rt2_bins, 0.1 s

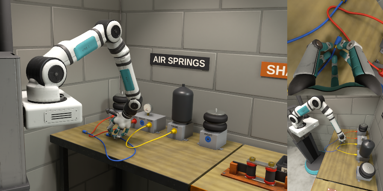R 479 331 29, -24 53 -81, 97 16 -19, 28, tips 0 -22 147, 20 -6 146, 13 18 146, -15 17 145, -22 -3 145. Base. Camera -171 -1192 591, 47 86 -20, 88 -47 3

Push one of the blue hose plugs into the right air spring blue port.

0 127 129 128 128 128 130 199 128 128 128 128 128 128 128 128 128 128 129 129 129 127 128 128 128 128
